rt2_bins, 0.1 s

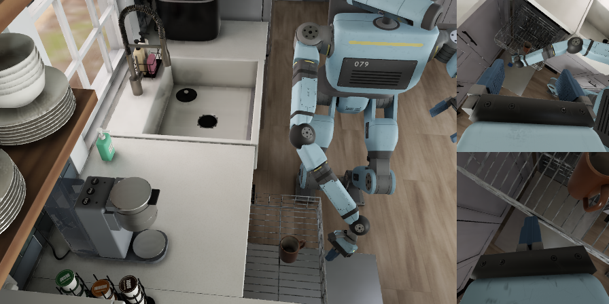R 752 -154 649, 44 -54 -72, -77 -64 0, 0. L 603 90 1242, 25 -76 -59, -92 -38 11, 94. Camera 1503 -444 2049, -67 -9 -74, -11 99 -2

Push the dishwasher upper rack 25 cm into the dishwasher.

0 128 113 128 128 127 123 254 128 128 128 128 128 128 0
